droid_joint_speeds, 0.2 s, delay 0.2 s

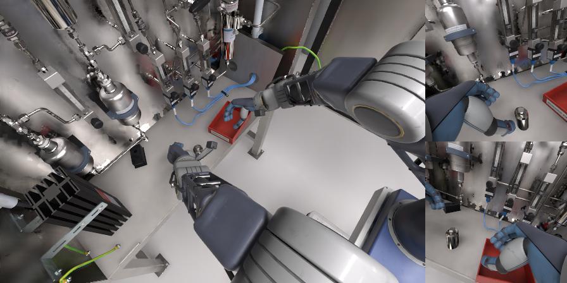R joints -18 48 -34 109 -63 -48 98, 776 -99 126, 8 54 -84, 99 -14 0, 27, tips 12 20 104, 18 59 106, 3 59 105, -10 60 102. L joints 17 45 18 104 -50 -14 68, 807 75 132, 11 -53 -84, -98 -21 0, 51, tips 13 -8 104, 17 -71 105, 3 -71 105, -10 -72 102. Torso joints 493. Camera 536 232 743, 34 -33 -88, -75 -66 -4

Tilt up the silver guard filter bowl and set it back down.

[0.00, 0.00, 0.00, 0.00, 0.00, 0.00, 0.00, 0.67, 0.000, 0.000, 0.000, 0.000, 0.000, 0.000, 0.000, 0.000, 0.000, 0.000, 0.000, 0.000, -0.36, 0.25, -0.33, -0.10, 0.38, -0.26, -0.21, 0.37, 0.000, 0.000, 0.000, 0.000, 0.000, 0.000, 0.000, 0.000, 0.000, 0.000, 0.000, 0.000, 0.000]
